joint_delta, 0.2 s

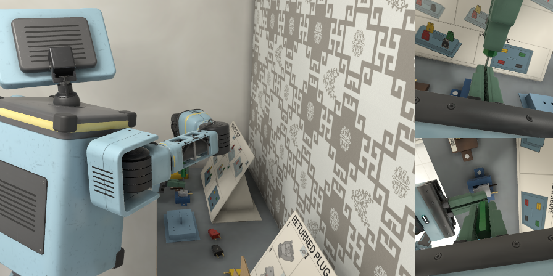R joints 101 11 -96 73 -90 84 -160, 524 -34 133, 0 -1 -100, 66 -75 0, 18. L joints 25 6 -29 95 -129 32 -39, 519 -30 73, 63 -75 -20, -77 -64 0, 3. Torso joints 499. Base. Camera -632 -897 812, 79 51 -35, 55 -84 1

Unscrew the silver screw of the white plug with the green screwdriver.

R498501499501497497491482 L500500501500499501500503 B500500500
